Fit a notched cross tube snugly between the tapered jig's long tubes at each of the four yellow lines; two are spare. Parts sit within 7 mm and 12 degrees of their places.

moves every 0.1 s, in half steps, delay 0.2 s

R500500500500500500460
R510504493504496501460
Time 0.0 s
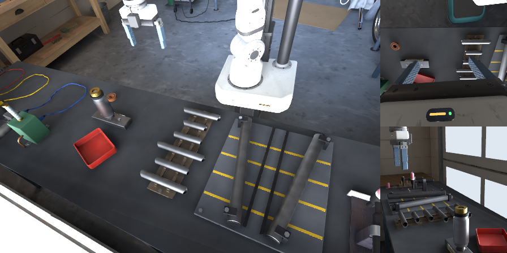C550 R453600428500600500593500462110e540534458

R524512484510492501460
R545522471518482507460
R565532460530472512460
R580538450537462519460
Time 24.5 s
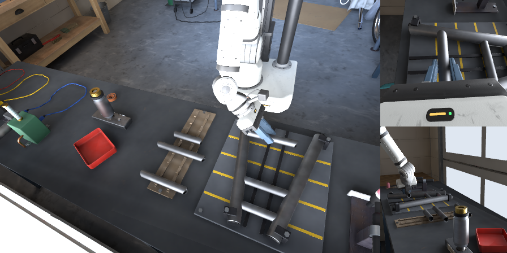C550 R552655354560571463456491411025e536540428

hold
hold
R499524499
R499550499
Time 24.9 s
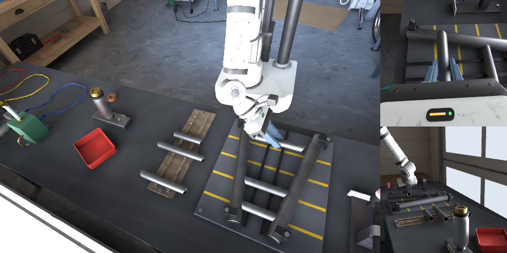C550 R554655352560571464456492411025e536540428

R497558494
R496550490
R490534479
R481518465
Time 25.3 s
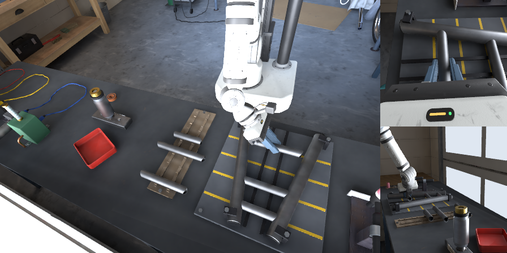C550 R553665351560571464456492411025e532545418

R477506458
R478502459
R483502466
R488502475
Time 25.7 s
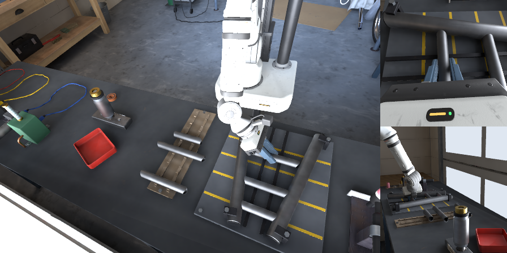C550 R550668343560571464456493411025e530548411

R493502482
R493502485
hold
hold
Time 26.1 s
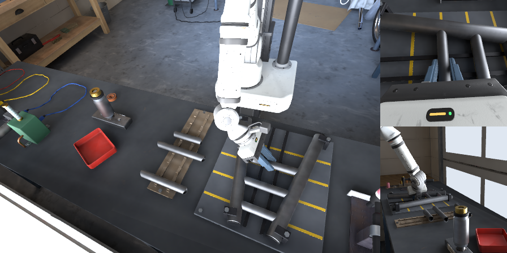C550 R547668338561571464456493411025e529550409

R496504496497500503516
hold
R497504497
R500496503
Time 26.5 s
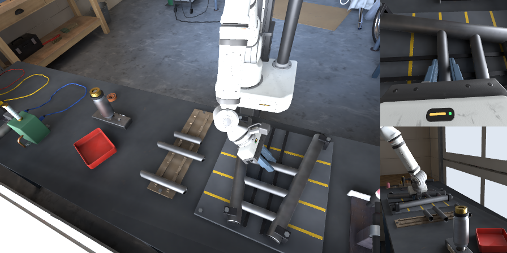C550 R547668338560571464456493411029e528550409

R492484511
R477472514500502500500
R466462517497508500500
R463458520493516501500
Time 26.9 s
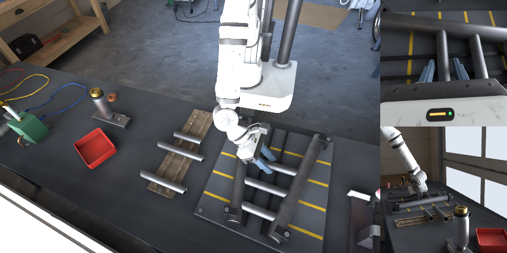C550 R546667339560571464456492411041e528548412

R468464516494520503500
R472472512500520503500
R472480506506528503500
R470482507507540504500
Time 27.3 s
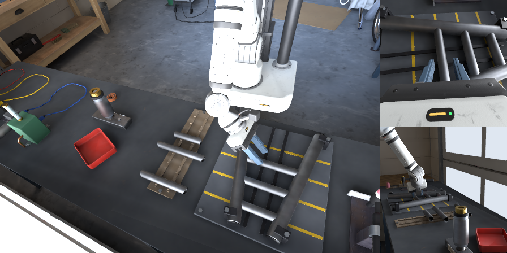C550 R538659343554571455446488417041e529543422

R468482507510552504500
R465484507511560503500
R463486506511566500500
R460486506510572498500
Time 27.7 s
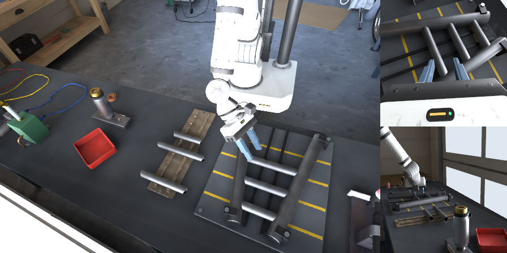C550 R531655344536575445422492438041e534539432

R459488507508574497500
R458492509507572496500
R458494506504572496500
R460496506501572496500
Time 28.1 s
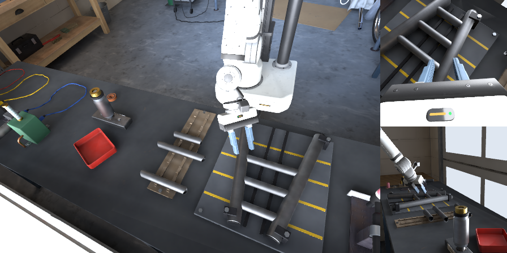C550 R523653346505579440401496486041e540536440

R465498507499562496500
R470498507497550497500
R472498506496546499500
R469498506494556497500
